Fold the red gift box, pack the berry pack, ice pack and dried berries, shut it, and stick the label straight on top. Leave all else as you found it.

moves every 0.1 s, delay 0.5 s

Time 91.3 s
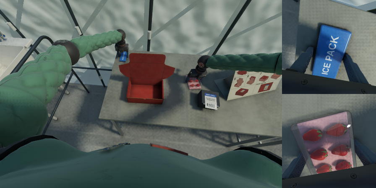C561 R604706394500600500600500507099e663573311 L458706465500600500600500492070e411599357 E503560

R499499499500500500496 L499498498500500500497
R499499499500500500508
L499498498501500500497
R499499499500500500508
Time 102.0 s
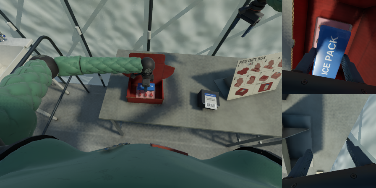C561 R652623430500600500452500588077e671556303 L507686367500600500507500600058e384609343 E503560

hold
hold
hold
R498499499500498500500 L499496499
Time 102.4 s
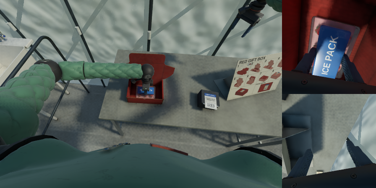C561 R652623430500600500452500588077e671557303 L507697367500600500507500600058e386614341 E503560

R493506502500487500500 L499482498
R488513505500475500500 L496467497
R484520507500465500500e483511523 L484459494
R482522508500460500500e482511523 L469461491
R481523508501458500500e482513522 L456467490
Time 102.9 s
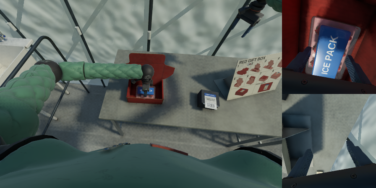C561 R652623430500600500452500588077e671557303 L507697367500600500507500600078e386614341 E503560

R481523508501457500500e481515522 L449473489
R481525508500456500500e478516525 L446478486
R482526508500456499500e478516523 L446481485
R483526509501457500500e478516523 L447485483
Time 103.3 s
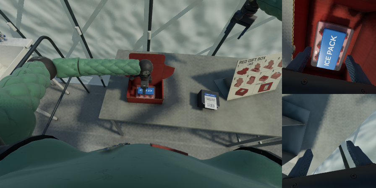C561 R647631433499600500422500562077e668559306 L503684365500600500507500600078e382609342 E503560

R484527508501458500500e478517522 L447488482
R481530509500457500500e474519524 L449489482
R481532509500458500500e472520525 L454490484
R480535509500457500500e471521524 L463492487
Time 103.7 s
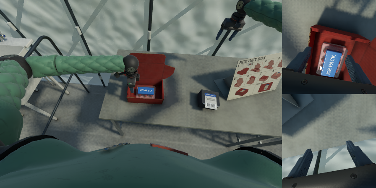C561 R640641437500600499400500504077e664563312 L483674361500600500507500600078e363601334 E503560

R482535509501457500500e471522523 L473494490
R482535510501457500500e469522523 L485496495
R482535509501457500500e468523523
R483533509501458500500e467523522
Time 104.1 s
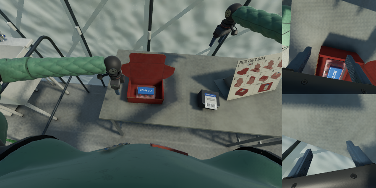C561 R633654441500600500416499445077e659568318 L462669354500600500507500600078e344592321 E503560

R485531507500461500500e467522520
R488523505501470500500e471518519 L500499498
R491517503501478499500
R496507501501488499500
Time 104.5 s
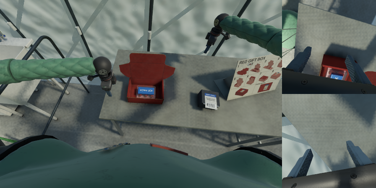C561 R626670446500600500463500407077e651575325 L452667351500600500507500600078e335587313 E503560

hold
R500498499
hold
hold
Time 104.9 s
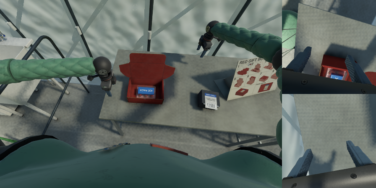C561 R620682448499600500513500401077e642582329 L452667351500600500507500600078e335587312 E503560

hold
hold
L501499499
R501497498
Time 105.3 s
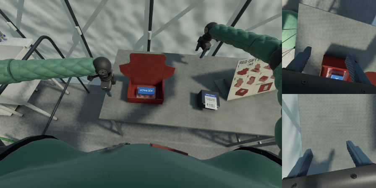C561 R620684449500600500520500402077e641583331 L452667351500600500507500600078e335587312 E503560

hold
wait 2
B500499500
B500495500
B500490500
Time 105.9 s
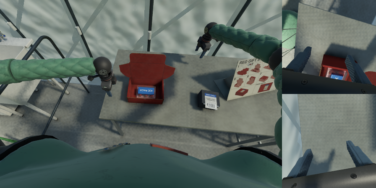C561 R620684449500600500520500402077e641583331 L453667351500600500507500600078e335587312 E503560

B500484500
B500479500
B500474500
B501469500
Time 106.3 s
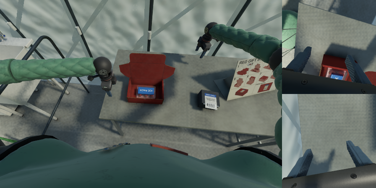C561 R620684449500600500520500402077e641583331 L453667351500600500507500600078e335587312 E503560

B501464499
B501459499
B500456500
B500451500
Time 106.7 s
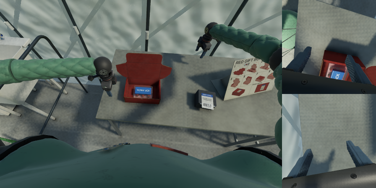C561 R621684449500600500520500402077e641584330 L453667351500600500507500600078e335587313 E503560

B500448499
B501445499
B501442499
B501439499
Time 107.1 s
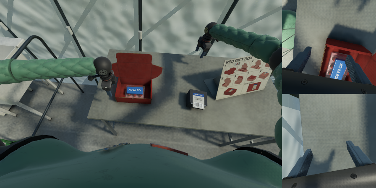C561 R621684449500600500520500402077e639584331 L453667351500600500507500600078e333587313 E503560

B501438499
B501437499
B500436499
B500436499
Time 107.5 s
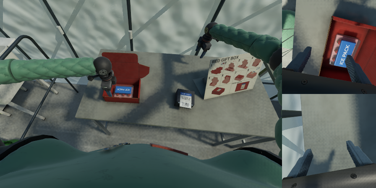C561 R620683449500600500520500402077e638583331 L453667351500600500507500600078e332587313 E503560

B501435499
B501436499
B501438500
B501439499
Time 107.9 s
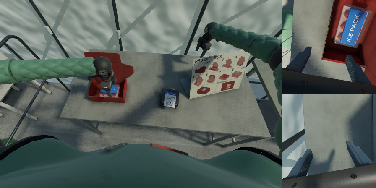C561 R620684449500600500520500402077e637583331 L453667351500600500507500600078e331587312 E503560

R498497499500500500500 B501440499
B500442499
B500445500
R500498498 B501449500
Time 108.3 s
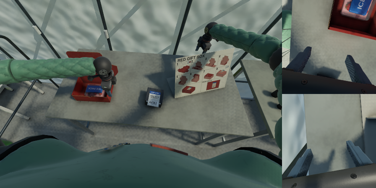C561 R620684449500600500520500402077e637583331 L452667351500600500507500600078e331587313 E503560

B501453499
B500458499
B500461500
B501466500
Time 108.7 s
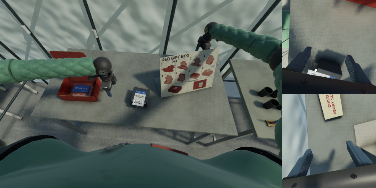C561 R620684449500600500520500402077e638583330 L453667351500600500507500600078e332587312 E503560

B501470500
B500475500
B500481500
B500486499
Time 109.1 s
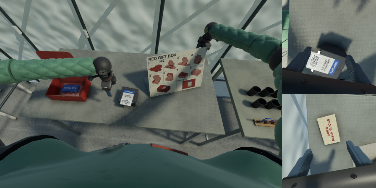C561 R619684449500600500520500402077e638584331 L452667351500600500507500600078e332587312 E503560

B500492500
hold
hold
hold
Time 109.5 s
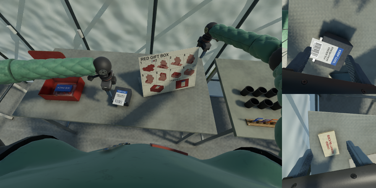C561 R620684449500600500520500402077e639584331 L452667351500600500507500600078e333587312 E503560

hold
hold
R490514498
R478529498500499500500
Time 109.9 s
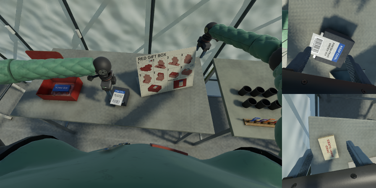C561 R619684449500600500520500402077e640583331 L452667351500600500507500600078e334587312 E503560

R472540498
R476541500
R485535499e463525514
R493526498e469519511
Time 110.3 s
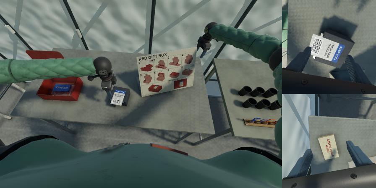C561 R620684449500600500520500402077e641584331 L453667351500600500507500600078e335587312 E503560

R499512498
hold
hold
R501498499500500500497
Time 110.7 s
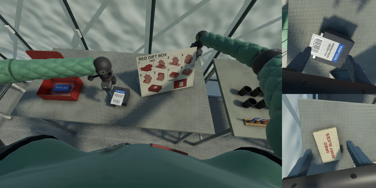C561 R610701449500600499521500402077e632592334 L453667351500600500507500600078e335587312 E503560

R500498499500500500496
hold
hold
R501498498500500500497
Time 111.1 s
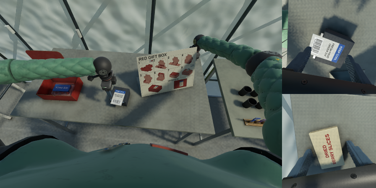C561 R609706449500600500521500402077e628596335 L453667351500600500507500600078e335587312 E503560

R501498498
R500498498501500500497
R500498499
R500498499500500500497
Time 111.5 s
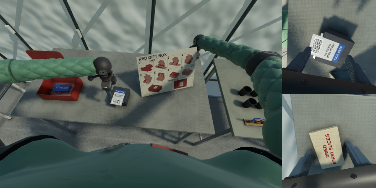C561 R609706449500600500521500402073e627596335 L453667351500600500507500600078e335587312 E503560

R500498499
R500498498500500500497
hold
R500498499500500500497
